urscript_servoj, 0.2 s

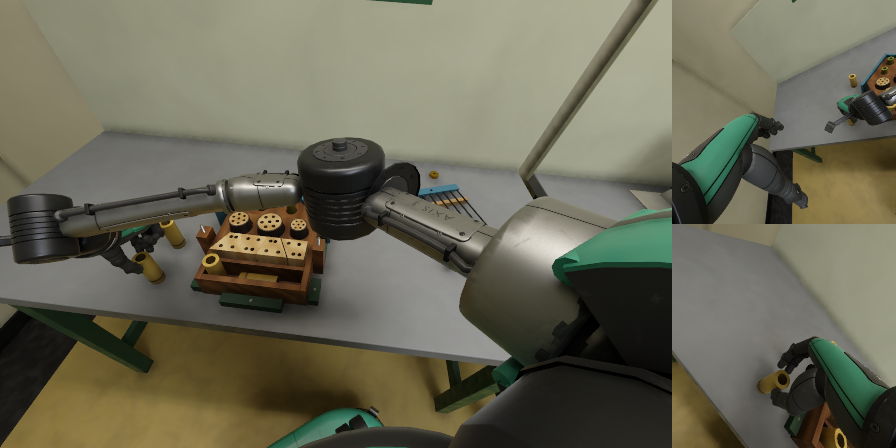R joints 82 -5 -91 70 41 -86 93, 532 133 75, 0 0 -100, 97 -24 0, 32, tips 15 25 124, 23 72 125, 6 71 125, -10 40 66, -22 39 59. L joints 107 85 -62 117 94 -91 24, 410 331 396, 0 0 -100, -99 16 0, 96, tips 15 12 123, 21 -106 124, 4 -106 125, -13 -107 122, -28 -104 102. Torso joints 273. Base. Head -28 43. Camera 114 -39 505, 58 -34 -74, -46 -88 4
servoj([1.4314, -0.0903, -1.5965, 1.2142, 0.7093, -1.4962, 1.6156]) # right
rq_move(170) # right
set_thumb([0.015, 0.025, 0.124]) # right
set_index([0.023, 0.072, 0.125]) # right
set_middle([0.006, 0.071, 0.125]) # right
set_ring([-0.010, 0.040, 0.066]) # right
set_little([-0.022, 0.039, 0.059]) # right
servoj([1.8688, 1.4777, -1.0745, 2.0412, 1.6465, -1.5888, 0.4268]) # left
rq_move(0) # left
set_thumb([0.015, 0.012, 0.123]) # left
set_index([0.021, -0.106, 0.124]) # left
set_middle([0.004, -0.106, 0.125]) # left
set_ring([-0.013, -0.107, 0.122]) # left
set_little([-0.028, -0.104, 0.102]) # left
set_torso([0.273])
set_base([0.000, 0.000, 0.0000])
set_head([-0.4859, 0.7499])

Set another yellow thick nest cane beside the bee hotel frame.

rq_move(187) # right
set_thumb([0.015, 0.027, 0.124]) # right
set_index([0.023, 0.069, 0.125]) # right
set_middle([0.006, 0.067, 0.125]) # right
set_ring([-0.011, 0.040, 0.066]) # right
set_little([-0.021, 0.039, 0.059]) # right
set_base([0.000, 0.000, -0.0001])
